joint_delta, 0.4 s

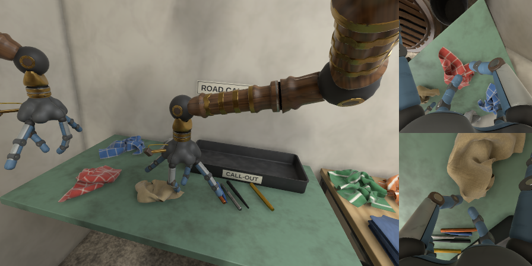R joints 27 65 -113 103 60 -75 95, 527 2 48, 0 0 -100, 99 -17 0, 23, tips 0 -21 179, 146 0 158, 0 21 179, -146 0 157. L joints 82 96 -127 129 69 -58 -28, 427 437 158, 0 0 -100, -18 98 0, 29, tips 0 25 179, 146 0 157, 0 -24 179, -146 0 157. Torso joints 478. Base. Camera -42 -196 485, 90 22 -36, 26 -96 6

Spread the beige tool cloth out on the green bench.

R495494490487493513500484t500509495i498500502m500486492r504500504 L500500500500500500500499t500500500i500500500m500500500r499500499 B500500500
